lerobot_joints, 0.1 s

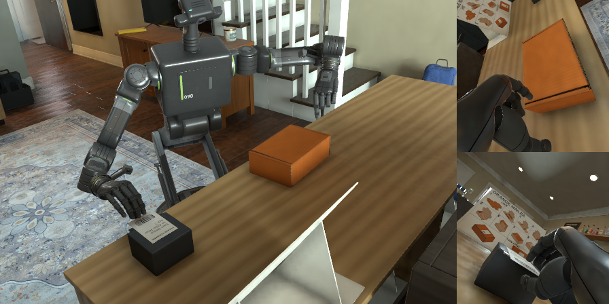R joints 43 36 -3 80 97 -31 -57, 711 -345 80, 76 33 -56, 51 23 83, 22, tips 15 28 125, 21 65 125, 4 65 126, -12 66 122, -28 68 109. L joints 92 80 -58 110 102 -77 -11, 464 340 143, -4 4 -100, -73 68 5, 48, tips 15 -3 124, 15 -90 126, 6 -43 75, -10 -40 66, -22 -39 60. Torso joints 140. Base. Camera 1626 -391 728, -83 28 -48, 34 94 -6
{"right_j1.pos": 43.0, "right_j2.pos": 36.3, "right_j3.pos": -3.1, "right_j4.pos": 79.6, "right_j5.pos": 96.9, "right_j6.pos": -31.4, "right_j7.pos": -56.6, "right_grip.pos": 23, "right_thumb_x.pos": 15.0, "right_thumb_y.pos": 28.2, "right_thumb_z.pos": 124.5, "right_index_x.pos": 20.8, "right_index_y.pos": 65.2, "right_index_z.pos": 125.4, "right_middle_x.pos": 4.3, "right_middle_y.pos": 65.3, "right_middle_z.pos": 125.5, "right_ring_x.pos": -12.2, "right_ring_y.pos": 66.3, "right_ring_z.pos": 121.7, "right_little_x.pos": -27.7, "right_little_y.pos": 68.3, "right_little_z.pos": 109.3, "left_j1.pos": 92.2, "left_j2.pos": 79.7, "left_j3.pos": -57.6, "left_j4.pos": 110.3, "left_j5.pos": 102.4, "left_j6.pos": -77.4, "left_j7.pos": -11.3, "left_grip.pos": 50, "left_thumb_x.pos": 14.8, "left_thumb_y.pos": -3.5, "left_thumb_z.pos": 124.2, "left_index_x.pos": 15.1, "left_index_y.pos": -90.4, "left_index_z.pos": 125.6, "left_middle_x.pos": 6.2, "left_middle_y.pos": -43.5, "left_middle_z.pos": 74.6, "left_ring_x.pos": -9.9, "left_ring_y.pos": -40.4, "left_ring_z.pos": 65.9, "left_little_x.pos": -21.6, "left_little_y.pos": -39.1, "left_little_z.pos": 59.7, "t1.pos": 140.1, "forward.pos": 0.0, "left.pos": 0.0, "turn_left.pos": 0.0}

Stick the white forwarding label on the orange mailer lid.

{"right_j1.pos": 44.5, "right_j2.pos": 35.4, "right_j3.pos": -3.8, "right_j4.pos": 78.0, "right_j5.pos": 96.5, "right_j6.pos": -31.4, "right_j7.pos": -57.2, "right_grip.pos": 23, "right_thumb_x.pos": 15.0, "right_thumb_y.pos": 28.7, "right_thumb_z.pos": 124.5, "right_index_x.pos": 20.8, "right_index_y.pos": 65.7, "right_index_z.pos": 125.4, "right_middle_x.pos": 4.2, "right_middle_y.pos": 65.6, "right_middle_z.pos": 125.6, "right_ring_x.pos": -12.2, "right_ring_y.pos": 66.2, "right_ring_z.pos": 121.7, "right_little_x.pos": -27.7, "right_little_y.pos": 68.1, "right_little_z.pos": 109.3, "left_j1.pos": 92.2, "left_j2.pos": 79.8, "left_j3.pos": -57.6, "left_j4.pos": 110.3, "left_j5.pos": 102.4, "left_j6.pos": -77.4, "left_j7.pos": -11.3, "left_grip.pos": 50, "left_thumb_x.pos": 14.9, "left_thumb_y.pos": -3.3, "left_thumb_z.pos": 124.2, "left_index_x.pos": 14.9, "left_index_y.pos": -89.7, "left_index_z.pos": 124.8, "left_middle_x.pos": 6.2, "left_middle_y.pos": -43.5, "left_middle_z.pos": 74.0, "left_ring_x.pos": -9.9, "left_ring_y.pos": -40.4, "left_ring_z.pos": 65.2, "left_little_x.pos": -21.2, "left_little_y.pos": -39.2, "left_little_z.pos": 59.2, "t1.pos": 140.1, "forward.pos": 0.0, "left.pos": 0.0, "turn_left.pos": 0.0}
